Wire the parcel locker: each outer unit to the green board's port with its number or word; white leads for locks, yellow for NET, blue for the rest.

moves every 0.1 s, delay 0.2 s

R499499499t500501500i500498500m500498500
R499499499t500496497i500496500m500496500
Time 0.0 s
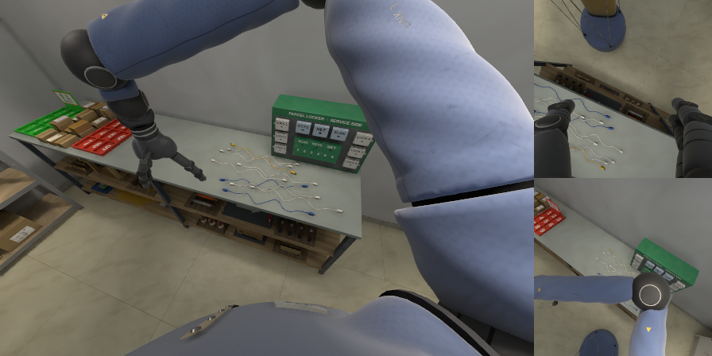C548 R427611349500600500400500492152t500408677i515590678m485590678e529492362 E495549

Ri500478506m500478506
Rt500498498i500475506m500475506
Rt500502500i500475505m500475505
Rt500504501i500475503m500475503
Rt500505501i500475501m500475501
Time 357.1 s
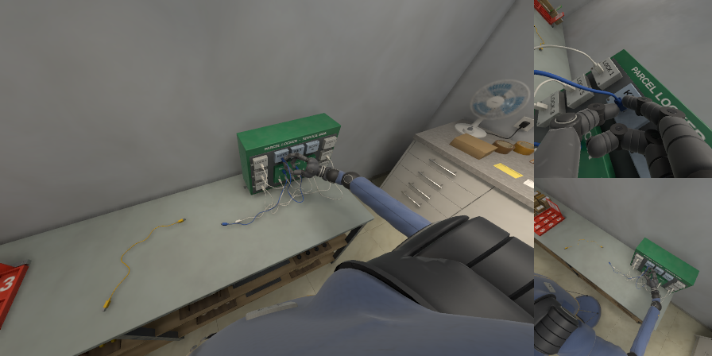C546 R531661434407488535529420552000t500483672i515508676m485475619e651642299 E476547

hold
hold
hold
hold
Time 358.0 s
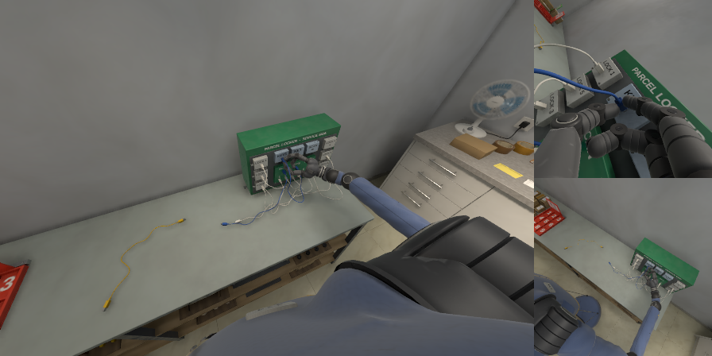C546 R531661435407487534530419550000t500483672i515508676m485475619e650643300 E476547

R495497505
R495497505
R495497505
hold
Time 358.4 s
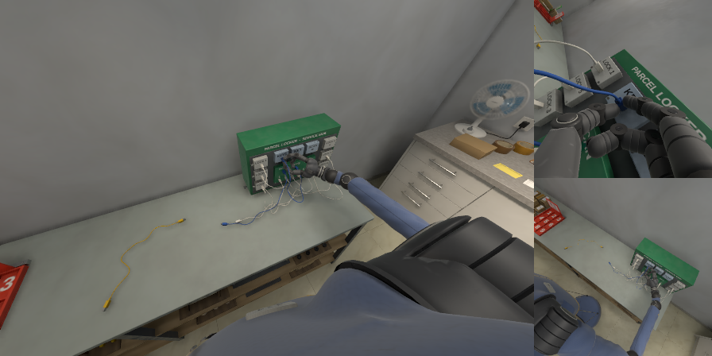C546 R530661436407486534531418549000t500483672i515508676m485475619e649643302 E476547

hold
R497498503
R498498501
R499498499
R500498498
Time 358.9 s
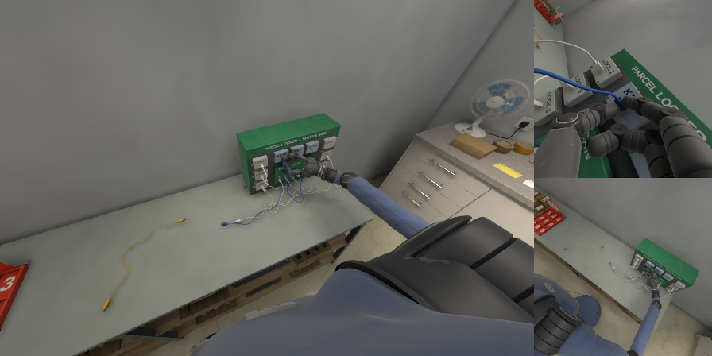C546 R530661436407486534530418549000t500483672i515508675m485475619e649643302 E476547

R500498498
hold
hold
R499498499t500481502i500507503
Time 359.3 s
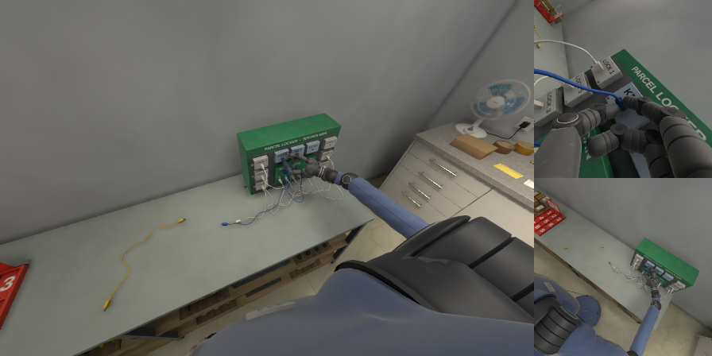C546 R531661435407486534531418549000t500484672i515509676m485475619e650643300 E476547

Rt500487499i500511505
Rt500487498i500515505
Rt500491498i500508503
Rt500498498i500498499
Rt500502499i500493498
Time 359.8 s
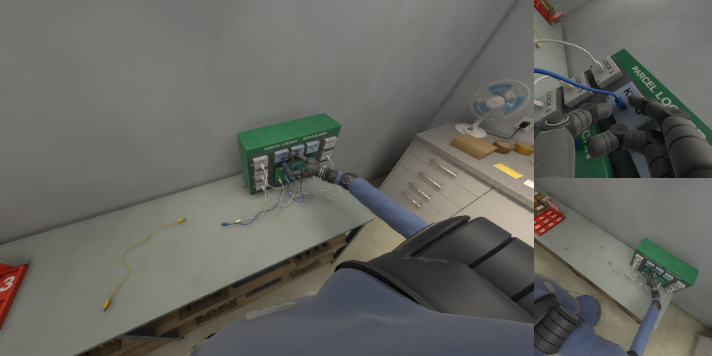C547 R531662435407485534531419549004t500470671i515520680m485475619e649644300 E476547

Ri500493498
Rt500503500i500495499
Rt500502500
hold
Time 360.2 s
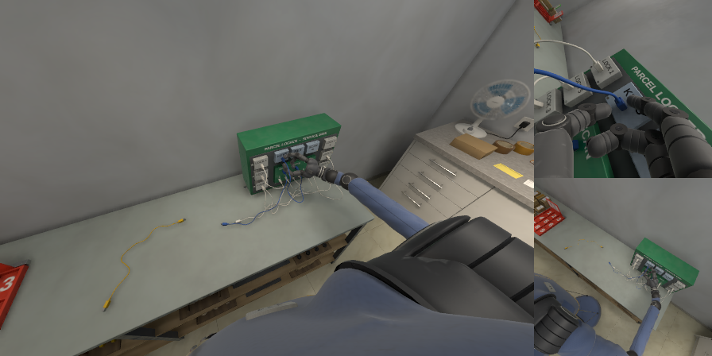C547 R531661435407485534531419549001t500471670i515513679m485475619e650644300 E476547

hold
hold
hold
R499497498
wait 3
R504499494
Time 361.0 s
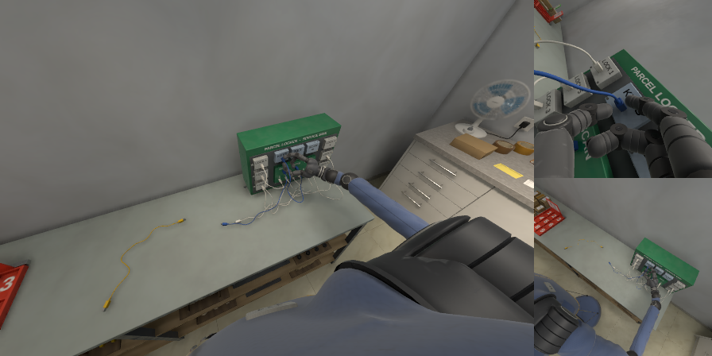C547 R531661435407485534531419549000t500472670i515513679m485475619e650644300 E476547

R509499488
R516497479
R522495472
R526490466500500499500e517494465
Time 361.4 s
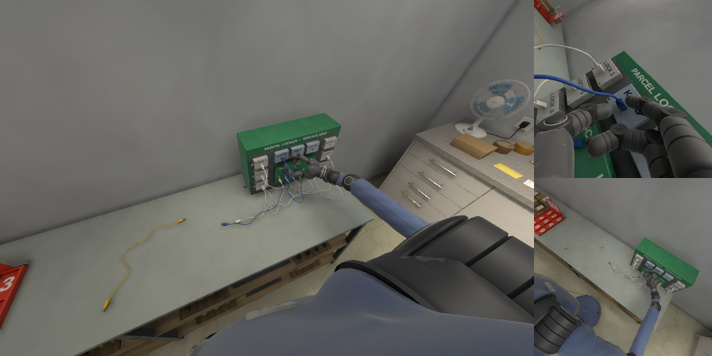C547 R534661432407486534531419549000t500472670i515512679m485475619e651643297 E476547

R527486462500501498500e514499456
R520481459499502495500e513499452
R511477459499504492500
R496476463498505490500
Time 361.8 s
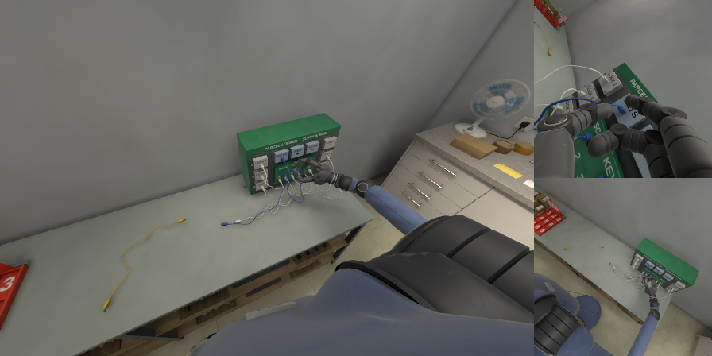C546 R544657418407488536529418549000t500472670i515512679m485475619e658640283 E476547

R481480467498506488500
R465488473498506486500
R454496478497506486500
R448502482497507486500
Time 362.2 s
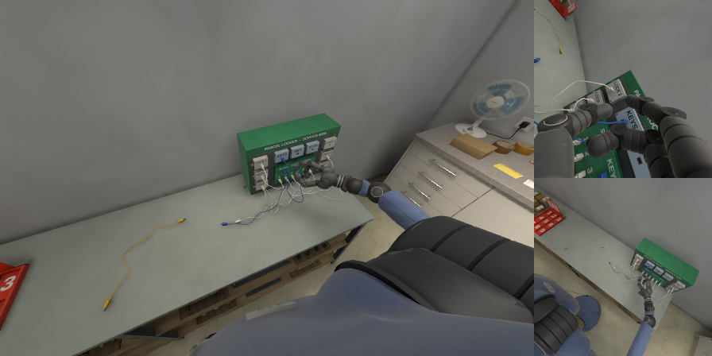C546 R538649403411507545518415550000t500472670i515512679m485475619e666635266 E476547

R446506485497507486500
R446507487497507486500
R446509489497507485500
R447510489497507485500
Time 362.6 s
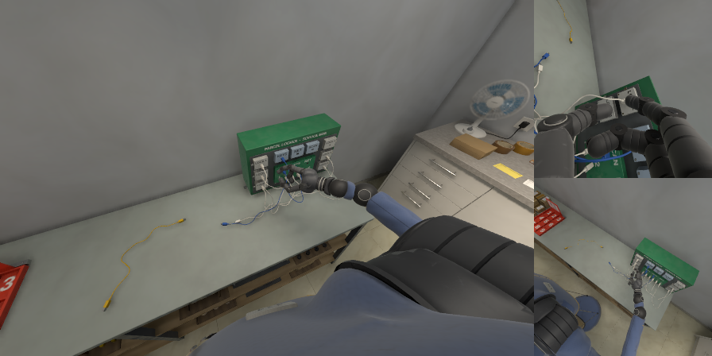C546 R517652397419527553506415552000t500472670i515512679m485475619e661640273 E476547

R448510490497507486500
R448510490497506486500
R448510491497506486500
R447511491497507485500
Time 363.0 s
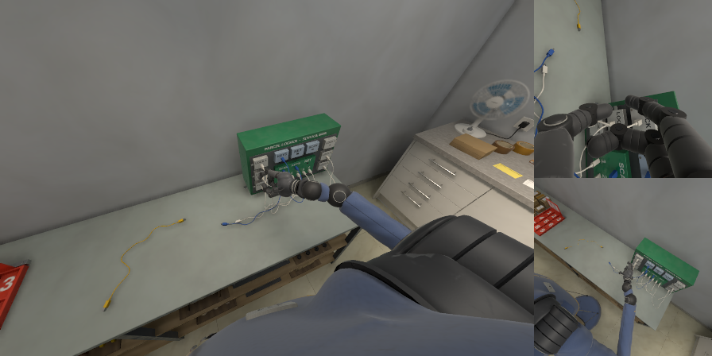C546 R498657394430542558496417555000t500472670i515512679m485475619e650650283 E476547

R446512491496507485500
R445512491496507485500
R446511491497507485500
R447510490497507486500
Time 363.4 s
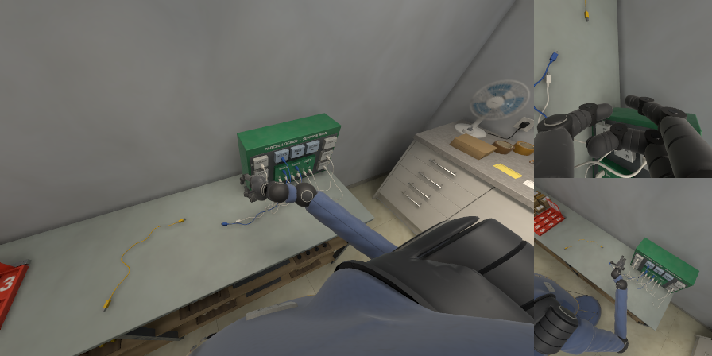C546 R476663391447557562484421559000t500472670i515512679m485475619e623665298 E476547

R450511491497506487500
R450512492497506487500
R446513490497506486500e426504530
R443512489496507485500e419504523
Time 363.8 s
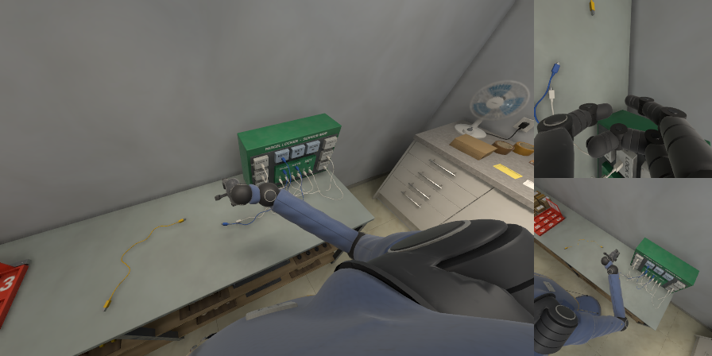C546 R453669388468570564474428565000t500472670i515512679m485475619e590669321 E476547

R443512488496507485500e416502515
R444512488497507486500e417499510
R445512490497507486500e419494508
R446514491497507486500e420491504
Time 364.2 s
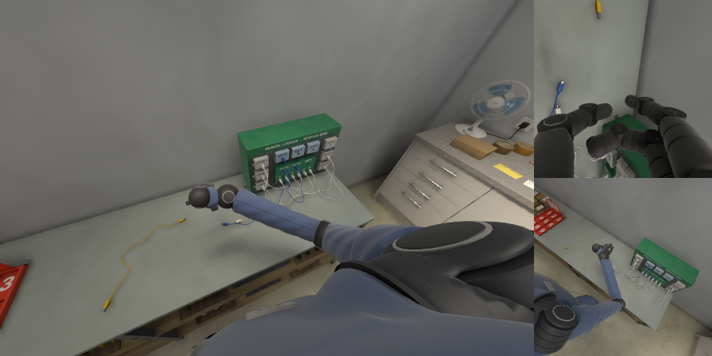C547 R433674384487576563467437570000t500472670i515512679m485475619e565669329 E476547

R446515492497507486500e422487501
R447517492497507486500e424483499
R447519491497507486500e426479498
R449523491497506486500e432473502
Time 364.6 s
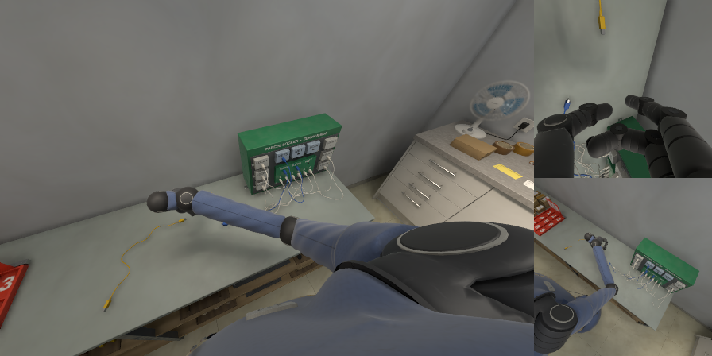C547 R409682381514579560463448577000t500472670i515512679m485475619e523663331 E476547

R452527491497506486500e436467506
R457531493497506488500e440468499
R463536495498505491500
R472538496498503494500
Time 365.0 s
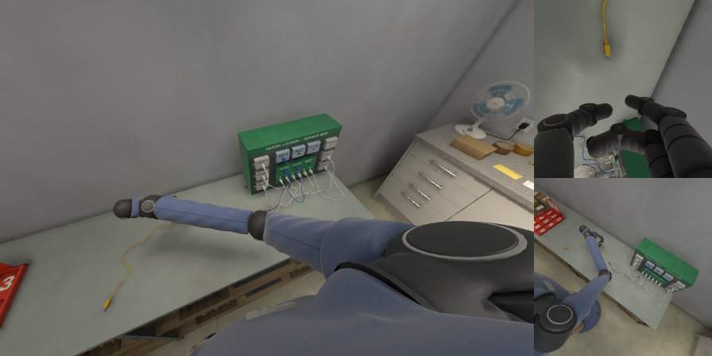C547 R390693378536576554461460583000t500472670i515512679m485475619e495650332 E476547

R481538496498501496500
R489532497499500499500
R496524498
R500514500
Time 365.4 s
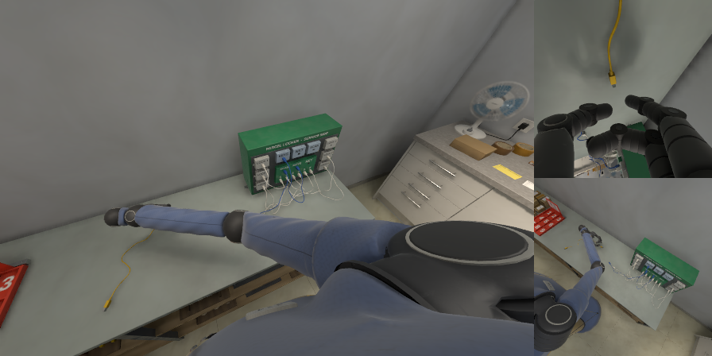C546 R381707377545573551461465585000t500472670i515512679m485475619e481645326 E476547

R501506500
hold
hold
hold
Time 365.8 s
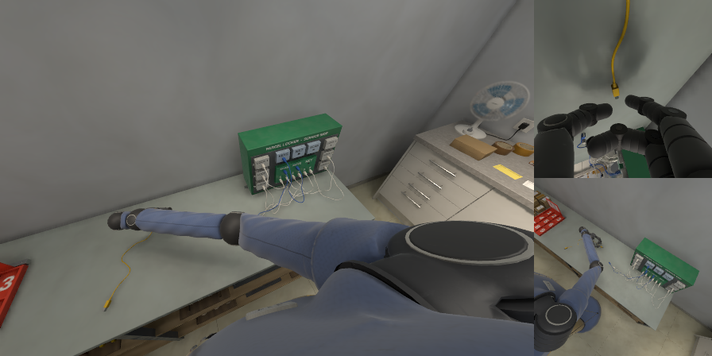C547 R380713376544574551461464585000t500472670i515512679m485475619e479644324 E476547

hold
hold
R501499500
hold
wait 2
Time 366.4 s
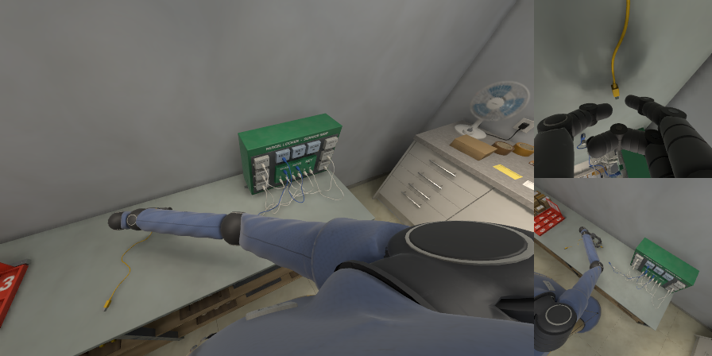C546 R380713377543574551461464585000t500472670i515512679m485475619e479645324 E476547

R502503501500501500500
R502507502500502500500
R502512503500502500500
R502514503500502500500
R503514502
